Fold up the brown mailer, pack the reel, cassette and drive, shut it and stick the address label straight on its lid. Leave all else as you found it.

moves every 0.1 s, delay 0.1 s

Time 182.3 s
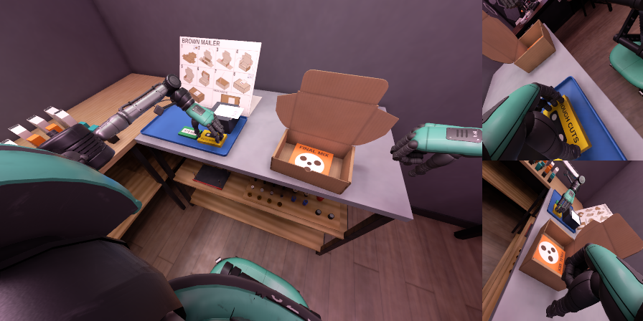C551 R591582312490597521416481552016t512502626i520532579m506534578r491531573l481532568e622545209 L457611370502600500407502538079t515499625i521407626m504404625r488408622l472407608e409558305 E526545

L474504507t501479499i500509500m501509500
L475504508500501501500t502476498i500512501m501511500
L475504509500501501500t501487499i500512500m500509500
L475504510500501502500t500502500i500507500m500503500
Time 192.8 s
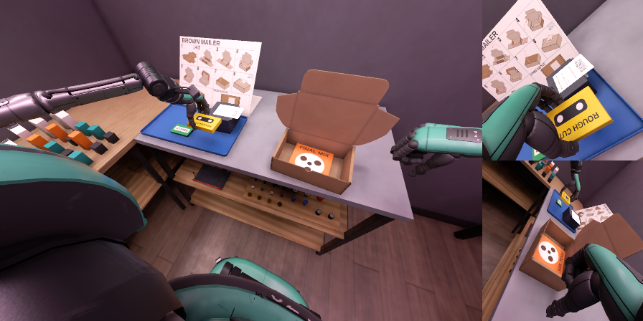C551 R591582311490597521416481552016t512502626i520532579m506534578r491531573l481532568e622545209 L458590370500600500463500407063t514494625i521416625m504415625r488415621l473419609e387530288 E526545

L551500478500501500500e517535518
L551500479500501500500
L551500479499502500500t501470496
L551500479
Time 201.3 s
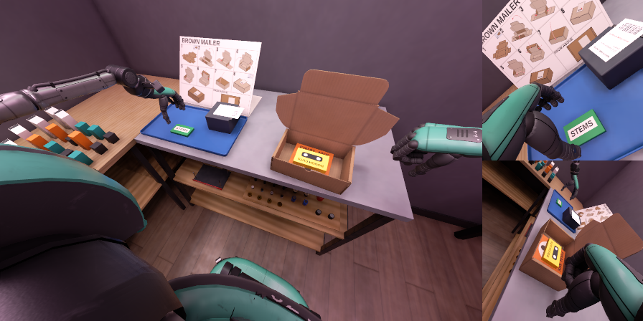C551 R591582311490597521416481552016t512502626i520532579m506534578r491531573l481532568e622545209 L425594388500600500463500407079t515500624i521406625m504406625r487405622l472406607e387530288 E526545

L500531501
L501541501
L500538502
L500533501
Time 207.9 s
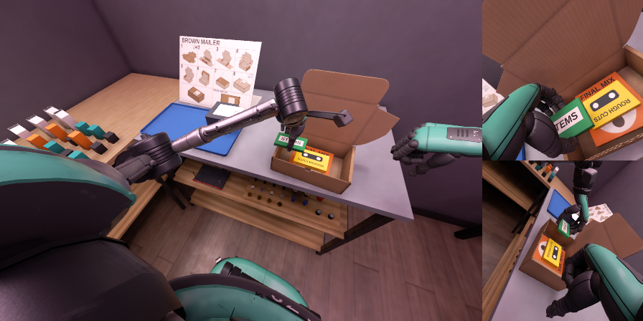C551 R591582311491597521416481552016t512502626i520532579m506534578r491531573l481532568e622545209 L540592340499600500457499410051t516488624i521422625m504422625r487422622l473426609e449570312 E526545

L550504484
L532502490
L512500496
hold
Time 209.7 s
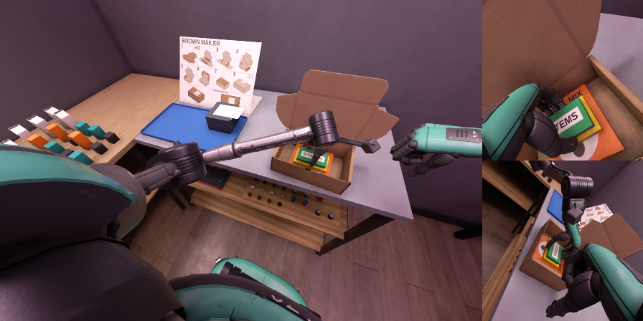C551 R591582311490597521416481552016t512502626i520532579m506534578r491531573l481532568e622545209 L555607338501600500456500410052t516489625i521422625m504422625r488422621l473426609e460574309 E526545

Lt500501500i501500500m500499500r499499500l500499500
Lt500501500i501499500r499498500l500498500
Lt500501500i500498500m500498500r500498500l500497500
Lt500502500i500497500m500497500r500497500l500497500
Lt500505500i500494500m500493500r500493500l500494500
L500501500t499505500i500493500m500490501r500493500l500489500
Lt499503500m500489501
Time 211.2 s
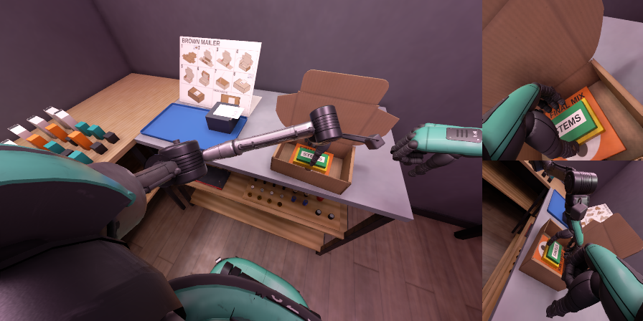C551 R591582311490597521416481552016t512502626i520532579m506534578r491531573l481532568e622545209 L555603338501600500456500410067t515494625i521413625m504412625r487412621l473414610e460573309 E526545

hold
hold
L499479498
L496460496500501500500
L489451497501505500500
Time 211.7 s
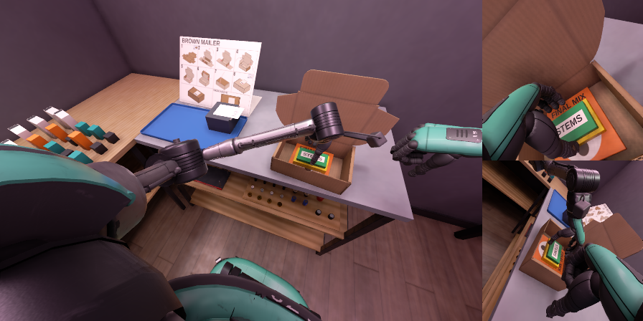C551 R591582311490597521416481552016t512502626i520532579m506534578r491531573l481532568e622545209 L555600338500600500456500410066t515494625i521413625m504412625r487412621l473414610e461572310 E526545

L480458500502509499500e481486512
L473467502503513498500
L469476503503516497500
L468484503502517497500
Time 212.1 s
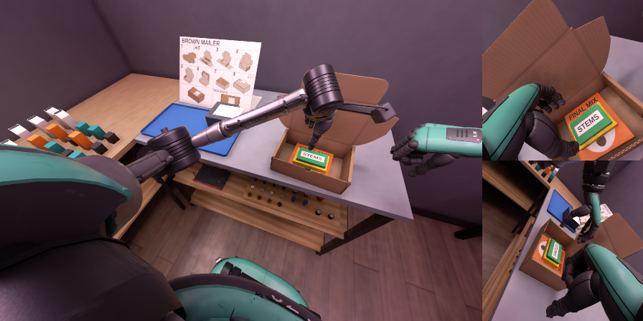C551 R591582311490597521416481552016t512502626i520532579m506534578r491531573l481532568e622545209 L548583338502600503446503416067t515494625i521413625m504412625r487412621l473414610e454567314 E526545

L469488503502517497500
L470491504503517497500
L470493504503517497500
L469495504503517497500
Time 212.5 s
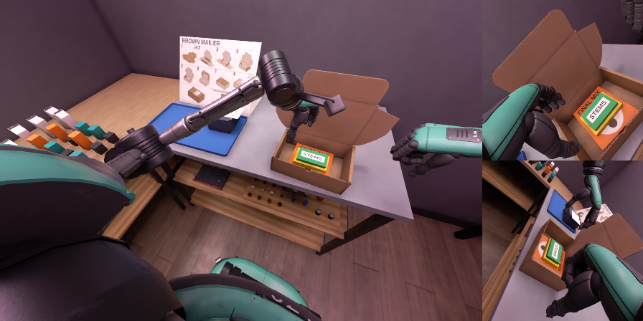C551 R591582311490597521416481552016t512502626i520532579m506534578r491531573l481532568e622545209 L536577339508600506428510431067t515494625i521413625m504412625r487412621l473414610e436566313 E526545

L469496505503517497500
L469498505502517497500
L471499505502516497500
L482500503501511498500
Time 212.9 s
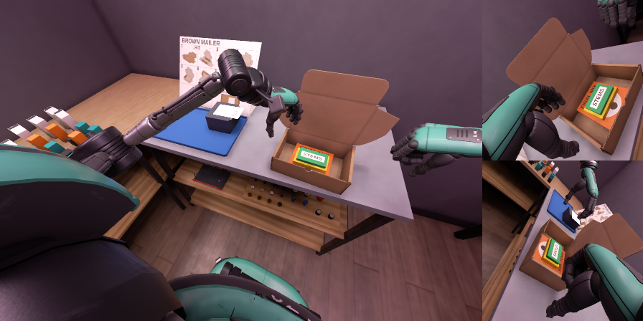C551 R591582311490597521416481552016t512502626i520532579m506534578r491531573l481532568e622545209 L523576341514599507414516452067t515494625i521413625m504412625r487412621l473414610e419563309 E526545

L493500501
L500500500
hold
hold
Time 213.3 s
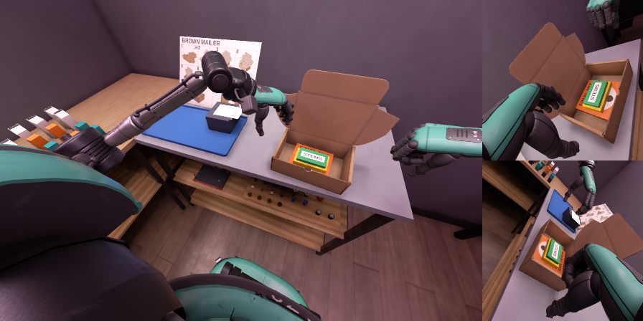C551 R591582311490597521416481552016t512502626i520532579m506534578r491531573l481532568e622545209 L519576341516598507410518460067t515494625i521413625m504412625r487412621l473414610e413561306 E526545

Lt500502500i499497500m500505499r500501500
Lt500507500i497491500m500522490r500516496l500501500
Lt500513500i495488500m501536472r501536481l504530496
Lt500515498i495486498m502536460r502543458l507547475
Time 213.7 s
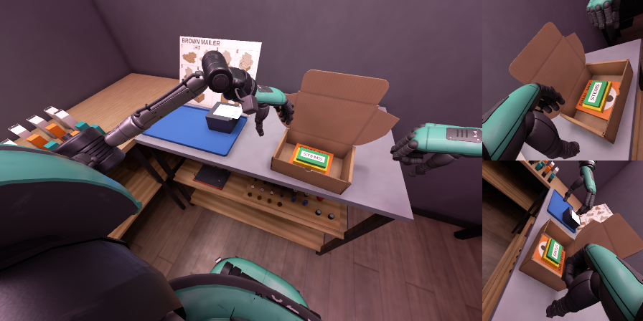C551 R591582311490597521416481552016t512502626i520532579m506534578r491531573l481532568e622545209 L519576341516598507410518460066t515499625i519406626m505428619r487423619l474417611e413561306 E526545

Lt501511498i498492498m500520462r502528454l504540453
Li498494498m500508481r501511470l502514456
Li499498499m501502493l500500477
Lm501500496r501500498l500497493
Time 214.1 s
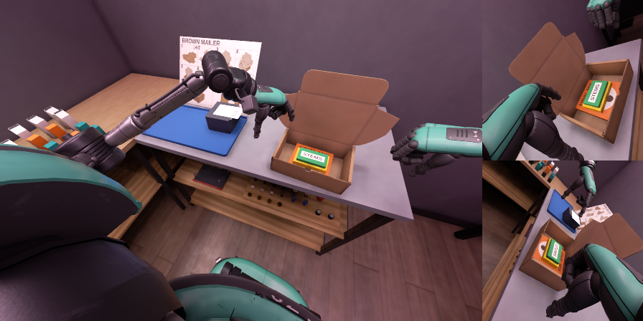C551 R591582311490597521416481552016t512502626i520532579m506534578r491531573l481532568e622545209 L519576341516598507410518460071t515512623i516396624m506456578r489459572l479463568e413561306 E526545

Lt499500500r501500498l500499497
Lm500500497r500500498l500500498
Lr500500496
Rt501500500i500500501 Lr500500498
Rt503498500i500503517m500501499 Lr500500498
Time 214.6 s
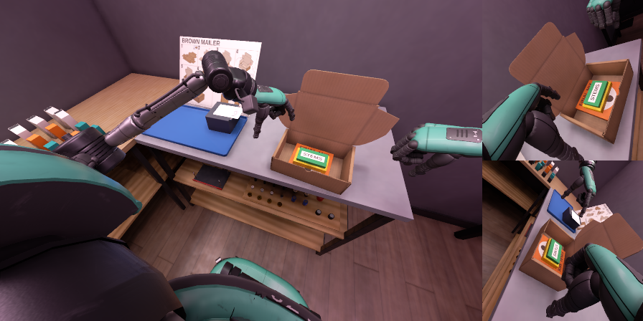C551 R591582311490597521416481552016t512502626i520532579m506534578r491531573l481532568e622545209 L519576341516598507410518460072t515512623i515395623m506456574r490460568l479461560e413561306 E526545

Rt502493499i500525542m500503499r500501500l501501499
Rt501489497i500556544m500507497r499503497l500502497
Rt501489497i496565525m501506500r499508494l499505493
Rm500506498r499506495l498505493
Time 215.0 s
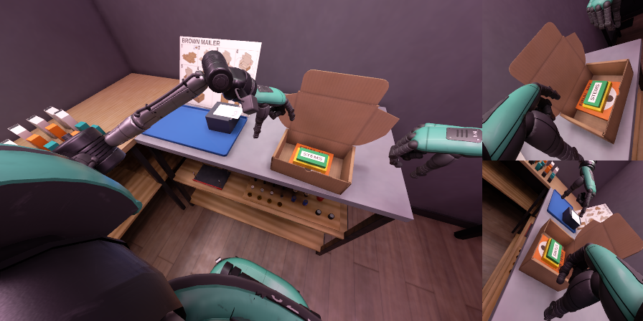C551 R591582311490597521416481552037t514496625i520557621m506538576r491532572l481533567e622545209 L519576341516598507410518460072t515512623i515395623m506457574r490460566l479461560e413561306 E526545

Rt501496499i496522496
Rm500502498r500501500l500502498
Rr500501500
hold
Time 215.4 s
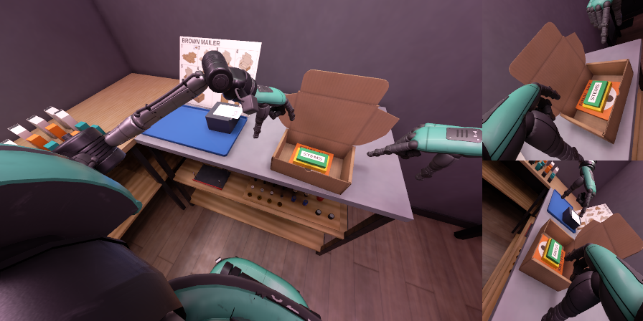C551 R591582311490597521416481552070t515488623i515604624m506543574r490538567l479538560e622545209 L519576341516598507410518460072t515512623i515395623m506457574r490460566l479461560e413561306 E526545

Rr500501500
Rr500501499
E494500
E473497
E442493
Rr500501500 E415489
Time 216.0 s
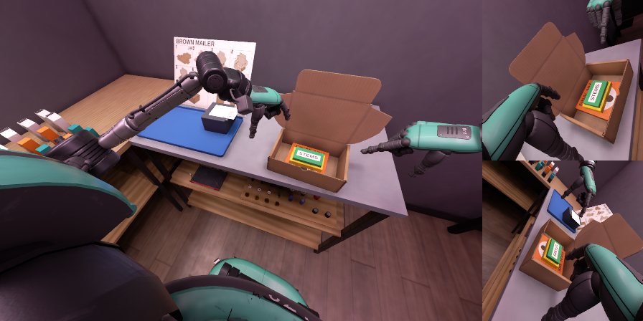C551 R587582316489597520414481547071t515488623i515606624m506543574r490540566l479539560e623545215 L513576342516598507412518456072t515512623i515395623m506457574r490460566l479461560e409561302 E523544

E406487
E420489
hold
hold
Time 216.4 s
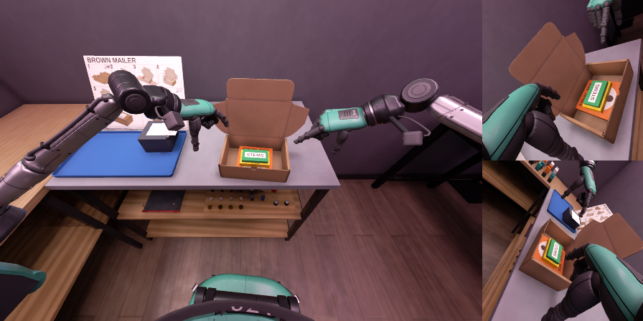C549 R551583339483597515403481515071t515488623i515606624m506543574r490540566l479539560e620546257 L473576339512598512433518428072t515512623i515395623m506457574r490460566l479461560e390562265 E503542

hold
hold
hold
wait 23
R500492499500498501500t500509502i500490502 L501493498503507500500t500491501i499511502
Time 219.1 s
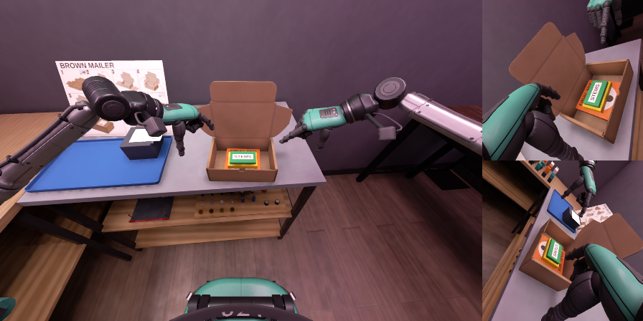C549 R546583342482597514402481510071t515488623i515606624m506543574r490540566l479539560e618546263 L468577337512598513437518425072t515512623i515395623m506457574r490460566l479461560e388562259 E500541

R499485499500496502500t500514502i500485502 L502487496506515499500t500485501i499517502
R499481499501495502500t500515501i500484501 L502485495507519499500t500485501i500517501
R499482498501495502500t500510500i500489500 L501487496507519499500t500487500i500513500
R499483498501495503500t500508499i500489500 L501486497507518498500t500487500i500505500
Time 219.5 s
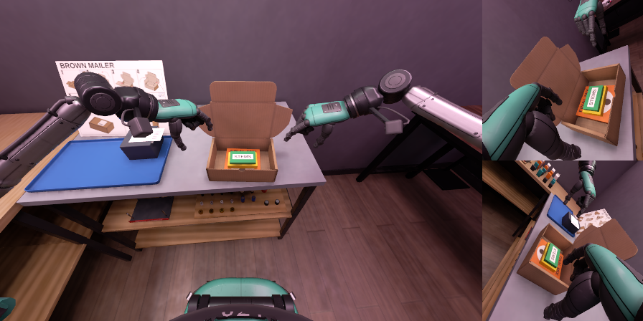C549 R545578341480597514402479505051t515501625i515591626m506543574r490540566l479539560e618545264 L468573336515597517425522438050t515499624i515411625m506457574r490460566l479461560e387561258 E500541

R499484499501495503500t500510500i500495500 L501487496507518498500t500494500i500506500
R499485500501495503500t500504500i500496500 L500488497507519498500t500495500
R499484500501495502500t500504500i500497500 L499489497507519499500i500504500
R499485500501495502500t500503500 L498489498506519499500t501486499i501513499m500500498r500500498l500499498
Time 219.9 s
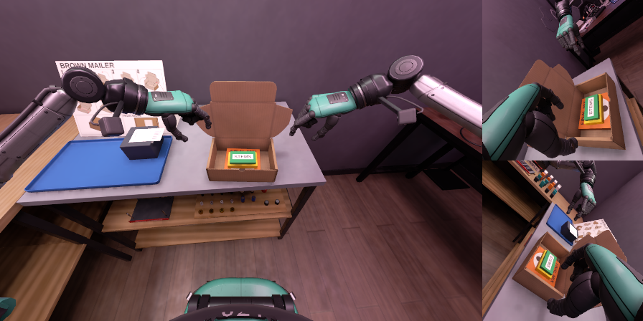C549 R545571341475596514403475498036t515511625i515582626m506543574r490540566l479539560e617545265 L469567335522595522412530462036t515489624i515419625m506457574r490460566l479461560e387560258 E500541

R500486500502494502500 L498490499506518498500t500498500i500501500m500500501r500499500l500499500
R499486500502494503500t500505499i500493499r500500499 L497490500507518498500m500500501r500500501
R499486500502494503500t500501500i500500499 L497491500507519499500r500500501l500500501
R499487501503494503500i500502500 L496491501507519499500
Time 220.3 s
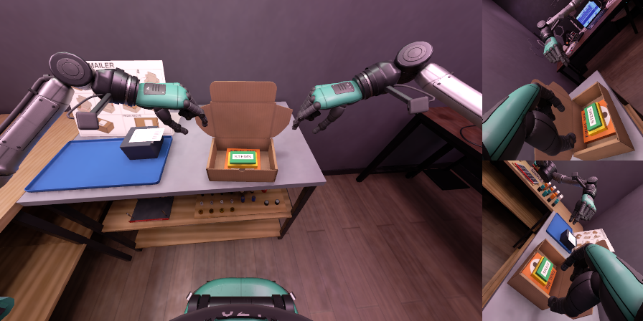C549 R544565341471595514405472490031t515515624i515578625m506543574r490540566l479539560e616545267 L468563334531592524407534489028t515483624i515423625m506457574r490460566l478460559e389562260 E500541

R499487502504493503500 L495491503507519498500
R499487503504493503500 L494492505507519499500
R498487504504492504500 L492493508507518499500
R498489506506491504500e493498510 L490494512507518499500
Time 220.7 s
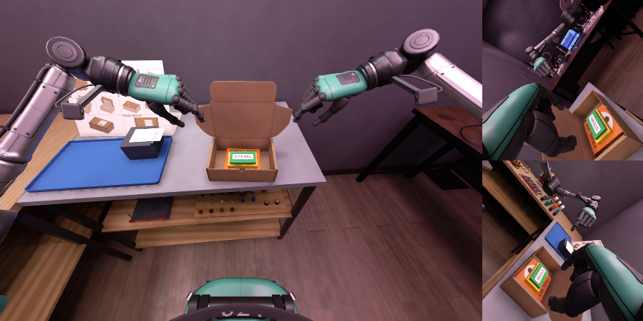C549 R544560342465592515407469479032t515515625i515580625m506543574r490540566l479539560e614545270 L467559335539589524408535518031t515485624i515421625m506457575r490460566l478460560e393562266 E500541

R497490508508489505500e491498512 L488494517506518499500
R496492512510487505500 L487495525505514499500
R494496518511487505500 L486497532504510499500
R495501532511489505500 L492502540
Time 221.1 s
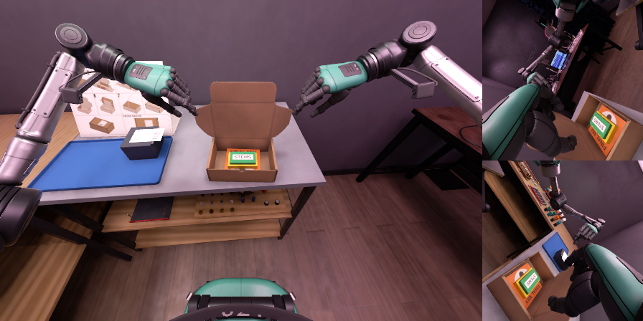C549 R542556345456588519414466462032t515515625i515580625m506543574r490540566l479539560e610545275 L462557342547586522416535542031t515485624i515421625m506457575r490460566l478460560e400560275 E500541

R497505545511492504500 L500504547501502500500
R498508550510494504500 L505507548
R499509549509495503500 L507507545
R500506533 L505505530
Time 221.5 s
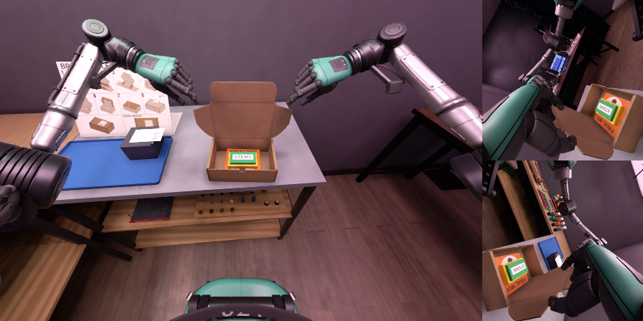C549 R540557361448581525423467446032t515515625i515580625m506543574r490540566l479539560e597544287 L461559360549585520419535548031t515485624i515421625m506457575r490460566l478460560e413551288 E500541

hold
R500499501501501499500
hold
R500501500 L500501500
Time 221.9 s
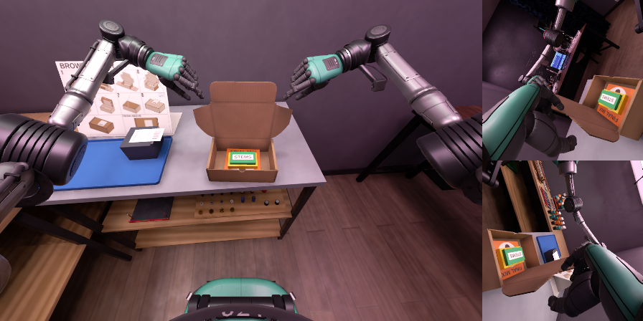C549 R540559370446579528425468442032t515515625i515580625m506543574r490540566l479539560e587541293 L462560367548585521419534548031t515485624i515421625m506457575r490460566l478460560e420544293 E500541

R496512501501500500500 L505512502501501501500
R489524502 L512524504
R485528501500503500500e504514496 L515528502500499501500
R485523499497509500500 L513523500500494500500
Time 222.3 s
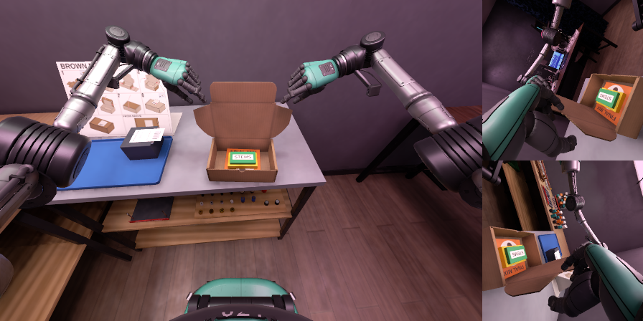C549 R538563370446579529424469442032t515515625i515580625m506543574r490540566l479539560e587543293 L464565368547585521419533549031t515485624i515421625m506457575r490460566l478460560e421546293 E500541

R490513496493513500500 L508514497499490499500e484523488
R494504495489514500500 L504505497498489497500
R497499495489515501500 L501500498497487495500
R498500496490517502500 L501501499496486495500
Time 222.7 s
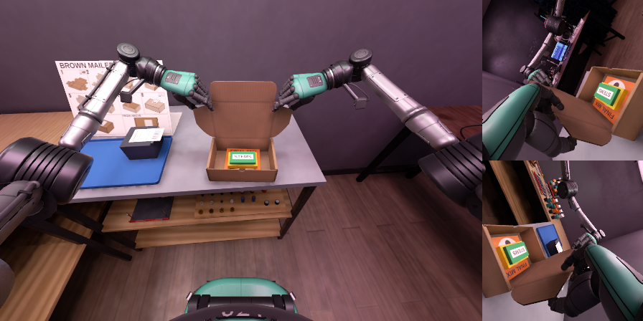C549 R533570369451582529417465457032t515514625i515580625m506543574r490540566l479539560e592548289 L468571368546585525414535539031t515485624i515421625m506457575r490460566l478460560e417554289 E500541

R499501495492518503500 L501501497496484496500
R498501494494519503500 L501501495496482497500
R498501493496519503500 L501501493496481497500t501500500
R498501493496519503500 L501502493496481497500
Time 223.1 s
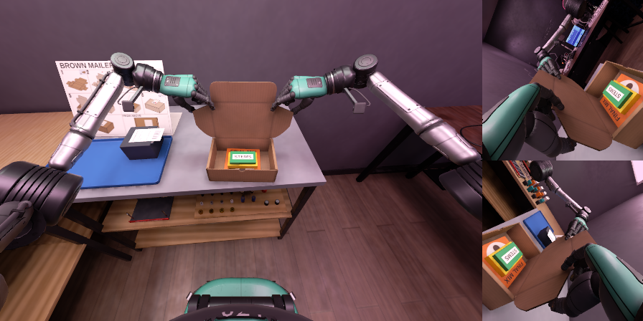C549 R533570368456584531410459484032t514514625i515580625m506543574r490540566l479539560e600552282 L468571367544584531410541516032t514486624i515421625m506457575r490460566l478460560e410562282 E500541

R498502494497519504500e521499479 L502502494496481496500
R497503494497519505500 L503503495497480495500i499500500
R497503494499519505500t502500500i499499500 L504504495499480495500t503499500e481509476
R497504494500519505500t503500500 L504505494500480495500
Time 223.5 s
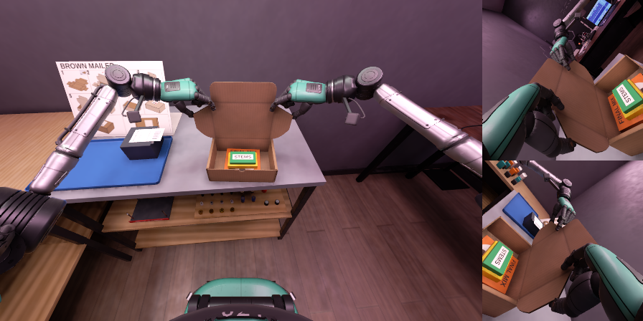C549 R532571366461584538412454510033t513514625i515580625m506543574r490540566l479539560e609552274 L469572365539584538412546490032t513486624i515421625m506457575r490460566l478460560e403568273 E500541

R496503494501520505500 L503505494501480495500t504499501
R496504495502520505500 L503505495501481494500
R496503495501518506500t504501500 L503504496500483494500i499500501
R496503496500516506500 L503503496500484494500t504500500
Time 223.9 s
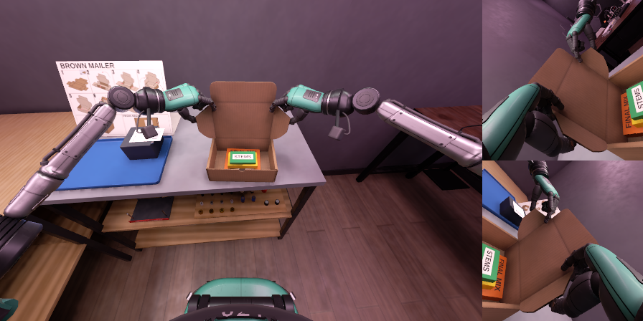C549 R531572364468581549421448533032t513514624i515579625m506543574r490540566l479539560e616549266 L470573363533581549421552467032t514486625i515421625m506457575r490460566l478460560e396570263 E500541

R495502496500514506500e502506493 L504503497500484494500
R494502496500515507500t504500500e497523492 L505504497500484494500
R493503496500516508500e492537491 L507504496500484493500
R489503496503517509500e485548490 L511505495503484492500i500498499
